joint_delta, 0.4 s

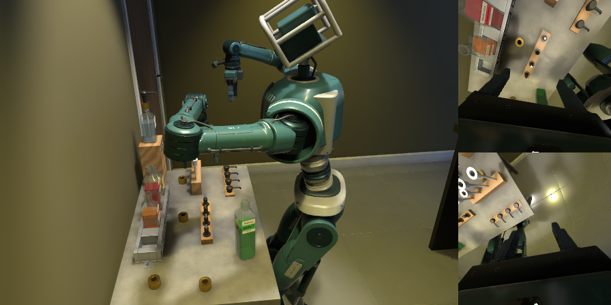R joints 106 79 -82 121 105 -108 44, 341 -344 334, 0 0 -100, 0 -100 0, 68. L joints 103 43 -95 125 100 -88 22, 349 129 252, 1 0 -100, -86 -50 0, 96. Torso joints 442. Base. Camera -13 1154 821, 22 -87 -45, -97 -23 -3

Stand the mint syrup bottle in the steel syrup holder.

L500510536636525493398500 B500500500
